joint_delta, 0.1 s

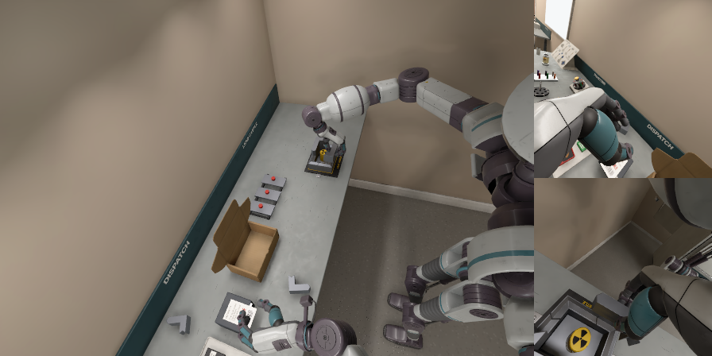R joints 78 58 -81 88 97 -110 -148, 570 -433 140, 7 1 -100, -100 1 -7, 19, tips 22 37 153, 33 77 154, 10 77 155. L joints 48 94 -50 132 22 -50 149, 607 435 366, 71 -44 -55, -53 -85 0, 36, tips 22 -30 153, 34 -86 154, 9 -86 154. Torso joints 566. Base. Camera 370 550 1204, 35 -54 -77, -92 -35 -17

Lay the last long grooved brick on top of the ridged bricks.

R506499494503500496508485t503533487i498484494m498482491 L500503499501499502502499t500500500i500499500 B500500500
